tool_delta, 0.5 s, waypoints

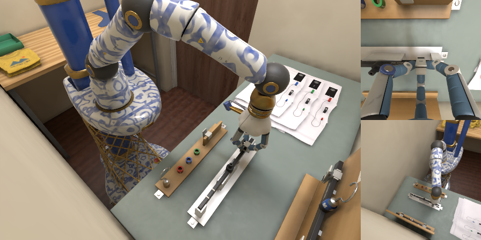R 201 526 362, 0 100 -1, 95 0 33, 20, tips 0 -18 145, 16 10 146, -14 8 145. Base. Camera 613, -1 75 66, 100 2 0

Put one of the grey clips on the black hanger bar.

R500500516500500500485t500516491i479484485m519489489 B500500500
